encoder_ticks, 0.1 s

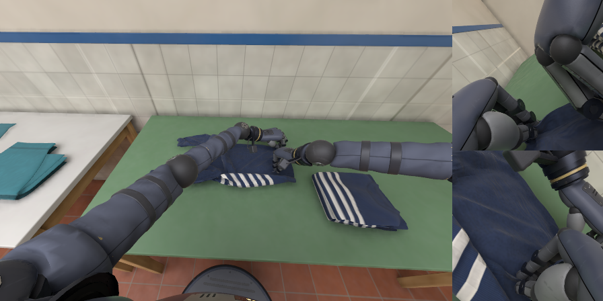R joints 102 47 -123 112 -125 38 -123, 535 -154 20, 0 0 -100, 88 47 0, 0, tips 15 39 126, 20 53 126, 7 52 127, -13 47 122, -27 49 109. L joints 64 -7 -60 31 118 -45 -79, 657 -185 23, 12 -53 -84, -17 82 -55, 0, tips 14 -45 125, 22 -51 126, 4 -53 127, -12 -47 122, -27 -49 109. Torso joints 609. Head 7 46. Camera 130 10 522, 69 8 -72, 12 -99 0
3208,2586,650,3322,626,2480,645,0,15,39,126,20,53,126,7,52,127,-13,47,122,-27,49,109,2781,1965,1363,2402,3386,1538,1149,0,14,-45,125,22,-51,126,4,-53,127,-12,-47,122,-27,-49,109,609,2127,2568

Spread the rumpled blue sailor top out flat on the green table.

3215,2593,650,3332,629,2485,643,0,19,76,107,19,32,117,5,39,120,-13,47,122,-27,49,109,2780,1965,1363,2403,3386,1538,1149,0,19,-78,108,19,-32,117,5,-41,120,-12,-47,122,-27,-48,109,609,2127,2568
